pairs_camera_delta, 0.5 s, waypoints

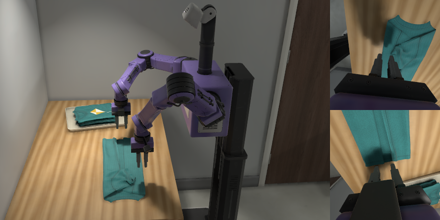R -223 80 1955, -3 89 46, -99 3 -11, 33. L -100 234 1654, -3 89 45, -99 2 -10, 20. Base. Camera 1069, 3 -89 -46

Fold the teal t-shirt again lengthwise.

R: position x=+23 y=+4 z=+4 rotation rx=-0.8 ry=+29.1 rz=+15.0 grip=+7 | L: position x=-73 y=-51 z=+108 rotation rx=-1.1 ry=+29.5 rz=+14.7 grip=+21 | base forward=+0 left=+0 turn_left=+0.0
